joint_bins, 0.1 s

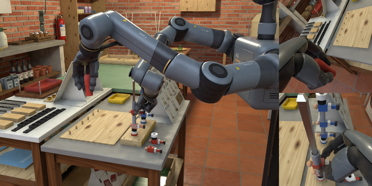R joints 107 27 -112 80 -86 93 22, 549 -73 148, 55 -16 -82, -50 -85 -17, 3, tips 15 32 123, 25 60 124, 6 44 66, -13 41 58. L joints 72 49 -32 69 88 -86 -26, 701 207 341, 0 1 -100, -55 83 0, 15, tips 17 -33 123, 25 -63 124, 6 -65 124, -14 -61 121. Torso joints 610. Base. Camera 520 1105 586, 2 -96 -29, -100 -2 0

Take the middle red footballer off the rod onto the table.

133 133 131 131 130 133 125 0 129 128 128 128 128 128 128 129 128 128 128 128 128 128 128 128 128 128 128 0 128 128 128 128 128 128 128 128 128 128 128 128 128 128 128 128
